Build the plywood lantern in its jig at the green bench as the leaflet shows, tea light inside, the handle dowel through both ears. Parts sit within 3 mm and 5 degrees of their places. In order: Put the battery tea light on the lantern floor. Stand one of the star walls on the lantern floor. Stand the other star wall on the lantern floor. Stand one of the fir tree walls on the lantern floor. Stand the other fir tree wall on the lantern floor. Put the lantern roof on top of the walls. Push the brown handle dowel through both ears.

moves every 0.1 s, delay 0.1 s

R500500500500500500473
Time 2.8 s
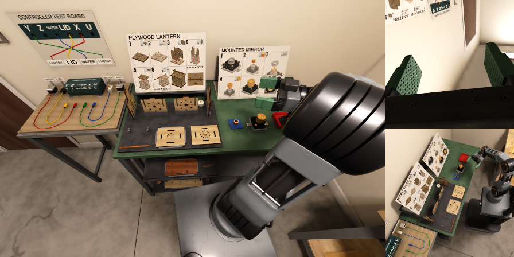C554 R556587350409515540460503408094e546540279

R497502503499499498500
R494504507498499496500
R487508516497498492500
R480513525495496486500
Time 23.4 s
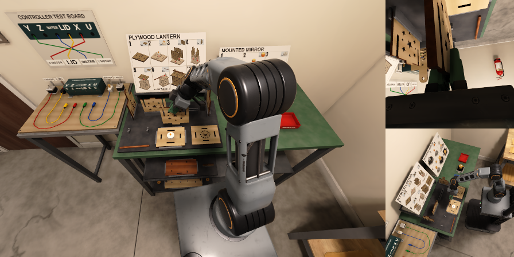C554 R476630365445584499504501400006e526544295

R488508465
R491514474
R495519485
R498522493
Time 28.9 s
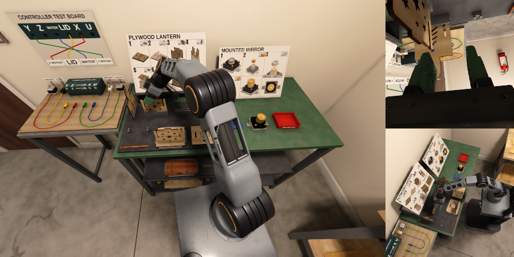C554 R446631390441581498505500400046e510563319

R500502505500500500474
R499504511
R499508519
R499512524
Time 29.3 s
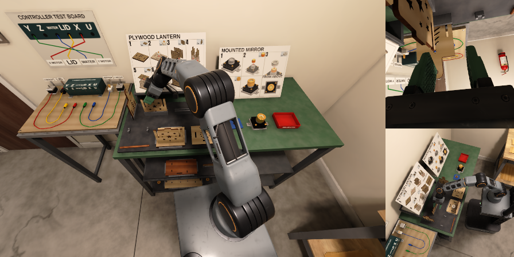C554 R446632394441581498505501400046e509567323

R499518520
R499522512
R499522505
R500520502
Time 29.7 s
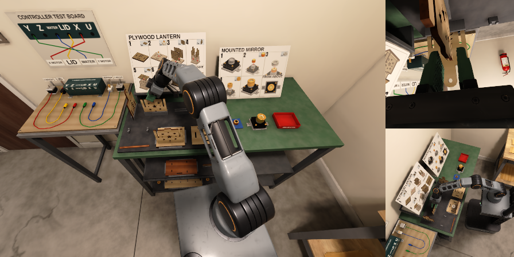C554 R446640401442581498505500400020e508575329

R500515500
R500509500
hold
hold
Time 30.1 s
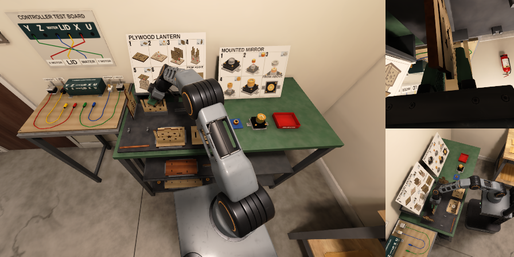C554 R446645401441581498504500400020e507576330

R500500500500500500480
hold
hold
hold
hold
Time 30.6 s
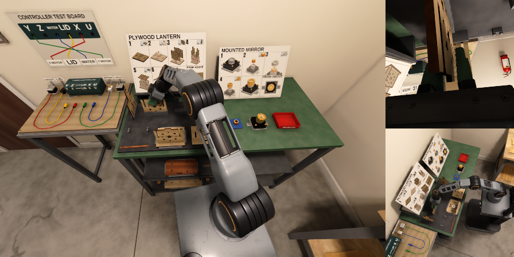C554 R446646401441581498504500400012e507576330

hold
hold
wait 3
R500493500
R500485500
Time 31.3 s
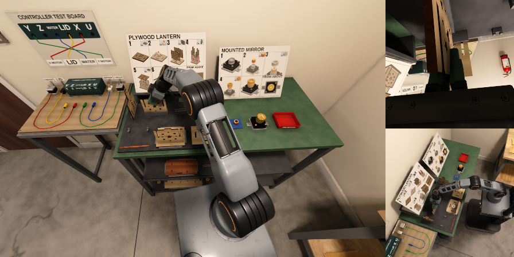C554 R446645401441581498504500400006e507576329

R501476499
R502471497
R509474488
R518482476
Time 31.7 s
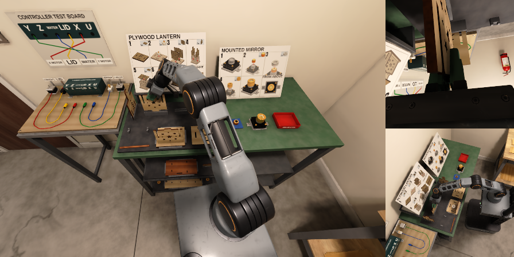C554 R446635400441581498504501400006e509570325

R526490466
R531497460
R532501458
R530502460
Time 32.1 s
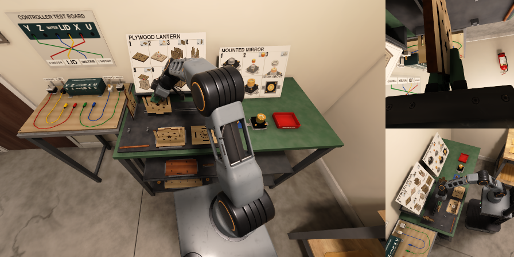C554 R458632385441581498504501400006e517555313

R526505465
R521509472
R514515481
R509519489
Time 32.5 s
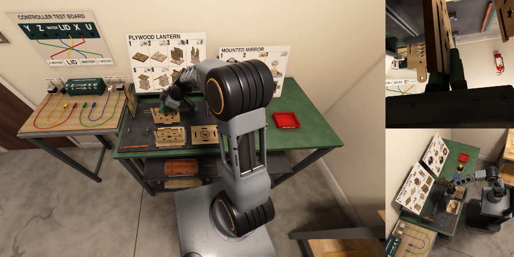C554 R468634371441581498504501400006e522549305

R504518496
R501511499
R500505500
hold
